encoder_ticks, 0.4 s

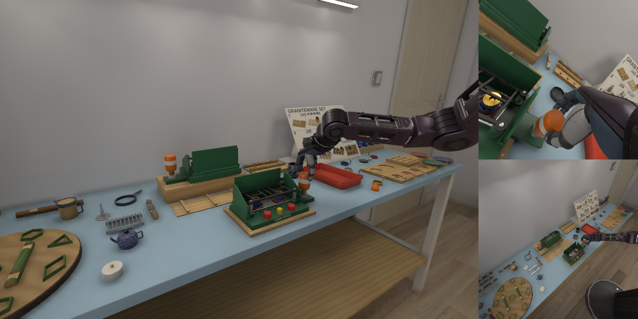R joints 21 40 -29 97 11 -79 65, 509 -298 89, 0 1 -100, 80 -59 0, 35, tips 11 15 104, 20 63 105, 5 62 105, -8 33 51, -18 33 46. Torso joints 752. Base. Camera 271 390 355, 56 -77 -29, -81 -58 -1
2281,2501,1720,3150,2179,1150,2783,35,11,15,104,20,63,105,5,62,105,-8,33,51,-18,33,46,752,0,0,2048

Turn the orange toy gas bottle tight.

2286,2626,1659,3134,2407,1412,2480,41,12,14,104,20,66,105,5,66,105,-8,33,52,-17,33,46,753,0,0,2048
